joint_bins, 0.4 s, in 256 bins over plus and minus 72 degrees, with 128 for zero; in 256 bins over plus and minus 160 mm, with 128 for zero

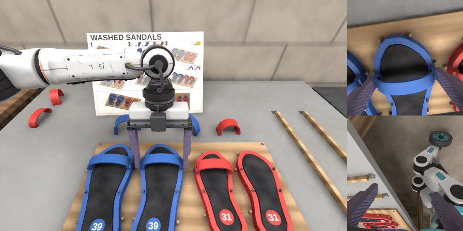R joints 70 114 -77 82 -47 102 -113, 209 -549 103, 7 61 -79, -99 11 0, 103. L joints 94 36 -92 102 -72 92 82, 385 120 49, -25 -7 -97, 27 -96 0, 115. Torso joints 281. Base. Camera 151 22 437, 72 20 -66, 26 -96 0

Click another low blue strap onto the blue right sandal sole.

128 128 128 128 128 128 128 206 128 128 128 128 128 128 128 255 128 128 128 128
